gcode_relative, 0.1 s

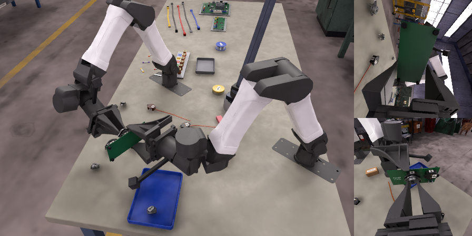R 451 -95 140, 6 94 -34, 99 0 17, 18. L 439 -62 128, -1 -100 -1, -1 -1 100, 67. Camera 728 402 676, -53 -52 -67, -70 72 -1

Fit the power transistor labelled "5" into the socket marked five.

T1 G91 G1 X0.0 Y0.0 Z0.0 A0.0 B0.0 C0.0 S8.2
T2 G91 G1 X1.0 Y0.1 Z0.0
